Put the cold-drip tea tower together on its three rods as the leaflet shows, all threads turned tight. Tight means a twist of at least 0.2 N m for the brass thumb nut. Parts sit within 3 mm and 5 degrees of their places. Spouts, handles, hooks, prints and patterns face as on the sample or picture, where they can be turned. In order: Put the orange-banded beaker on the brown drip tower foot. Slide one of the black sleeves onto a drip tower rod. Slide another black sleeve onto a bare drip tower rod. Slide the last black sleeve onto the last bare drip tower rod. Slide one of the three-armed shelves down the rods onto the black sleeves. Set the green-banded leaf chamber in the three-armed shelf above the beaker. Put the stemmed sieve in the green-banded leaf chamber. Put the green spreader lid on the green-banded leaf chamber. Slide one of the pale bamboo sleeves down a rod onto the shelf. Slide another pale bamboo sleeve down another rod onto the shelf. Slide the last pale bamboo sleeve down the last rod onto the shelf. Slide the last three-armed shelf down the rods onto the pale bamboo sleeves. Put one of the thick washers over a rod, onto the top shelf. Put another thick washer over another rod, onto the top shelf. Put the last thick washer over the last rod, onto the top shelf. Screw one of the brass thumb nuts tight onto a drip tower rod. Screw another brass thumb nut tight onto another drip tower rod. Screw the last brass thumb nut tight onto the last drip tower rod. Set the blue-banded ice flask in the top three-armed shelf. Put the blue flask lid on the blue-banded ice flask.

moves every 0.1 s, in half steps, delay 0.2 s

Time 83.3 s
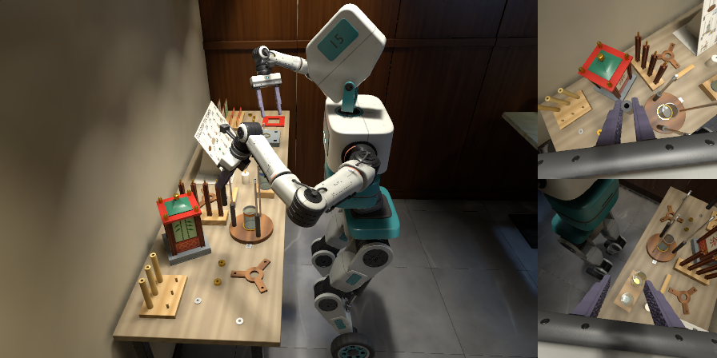C534 R496677628515587452405500469066e549648689 L455686518457587526553500585019e517651439

L554452585500516500500
L554452585500516500500
L554450585500516500500e474452554
L554450585502516500500
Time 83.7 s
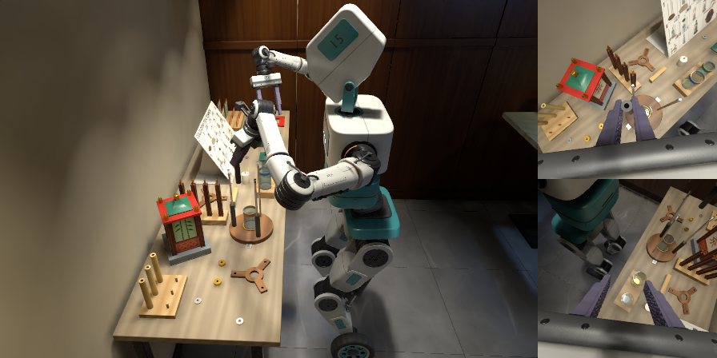C534 R496677628516587452405500469066e549648689 L467675537461587531563500578019e509643450

L550456576502514498500
L542466564500514498500
L527488543500512500500
L514508525502508500500
